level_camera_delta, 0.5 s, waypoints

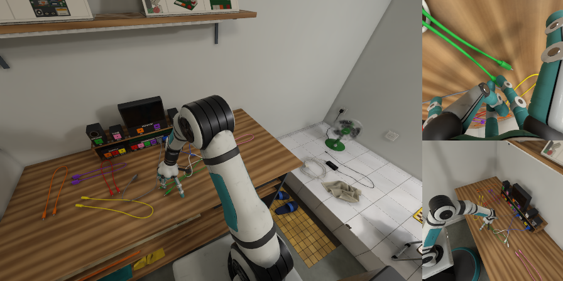R -237 749 475, -28 94 -19, -77 -34 -55, 20, tips 0 28 100, 112 -36 129, 12 8 152, -9 6 150, -112 -36 129. Base. Camera 783, 0 68 73, 100 0 0

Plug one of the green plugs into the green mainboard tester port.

R500492500499501499480t500500500i500500501m490495496r510500497l499500500 B500501500
